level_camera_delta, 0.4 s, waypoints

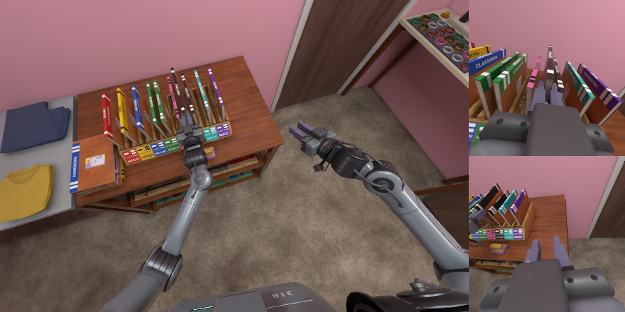R 224 533 315, -44 43 79, 87 0 49, 28. L -201 596 409, -31 7 95, 95 0 31, 12. Base. Camera 789, 0 93 36, 100 0 0

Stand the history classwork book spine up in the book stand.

R500500500 L497537512494500498488 B500500500
